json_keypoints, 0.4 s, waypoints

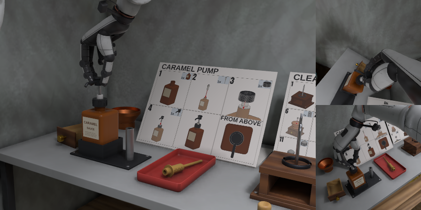R 598 23 237, 1 -1 -100, 27 96 -1, 18, tips 21 46 176, 33 84 178, 8 87 178, -15 61 79, -32 59 72. Camera -331 -546 400, 90 37 -22, 38 -92 2
{"arm": {"points": [597.3, 24.2, 356.9, 592.8, 5.1, 237.0, 603.0, 41.4, 236.8], "thumb": [21.5, 46.5, 176.0], "index": [33.1, 84.3, 177.6], "middle": [8.2, 86.6, 177.6], "ring": [-14.7, 60.9, 79.4], "little": [-31.6, 59.4, 72.2]}}

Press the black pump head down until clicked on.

{"arm": {"points": [597.3, 23.4, 345.3, 594.8, 11.5, 225.4, 600.9, 33.3, 225.3], "thumb": [22.6, 73.5, 166.0], "index": [31.1, 71.5, 173.2], "middle": [8.2, 71.6, 170.6], "ring": [-14.8, 60.7, 79.0], "little": [-30.8, 59.8, 72.6]}}
